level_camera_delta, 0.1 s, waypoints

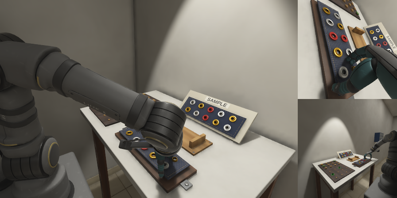R 39 332 347, 0 100 1, 25 -1 97, 59, tips 13 5 104, 17 77 104, 3 77 104. Base. Camera 359, 0 38 93, 100 0 0

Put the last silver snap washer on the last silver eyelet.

R500500500499499500494t500502500i500495501m500495501 B500500500
